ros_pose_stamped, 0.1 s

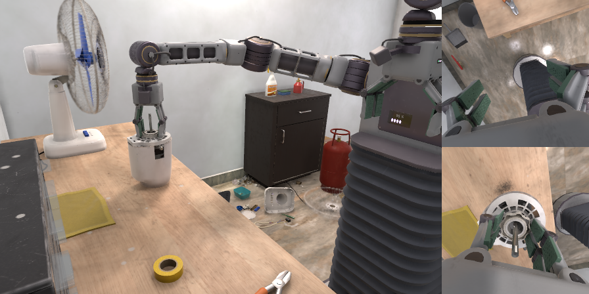R 713 -478 188, 1 1 -100, -83 55 0, 55. L 436 136 322, 0 0 -100, 0 -100 0, 112. Camera 1003 439 490, -48 -80 -36, -86 51 0
right_pose: {position: {x: 0.7135, y: -0.4781, z: 0.1875}, orientation: {x: -0.473, y: 0.881, z: 0.001, w: 0.004}}
right_gripper: {position: 0.0548}
left_pose: {position: {x: 0.4363, y: 0.1356, z: 0.3224}, orientation: {x: -1.000, y: 0.000, z: 0.002, w: 0.001}}
left_gripper: {position: 0.1120}

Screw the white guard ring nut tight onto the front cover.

right_pose: {position: {x: 0.7129, y: -0.4787, z: 0.1847}, orientation: {x: -0.469, y: 0.883, z: 0.003, w: 0.003}}
right_gripper: {position: 0.0476}
left_pose: {position: {x: 0.4365, y: 0.1353, z: 0.3223}, orientation: {x: -1.000, y: 0.000, z: 0.002, w: 0.000}}
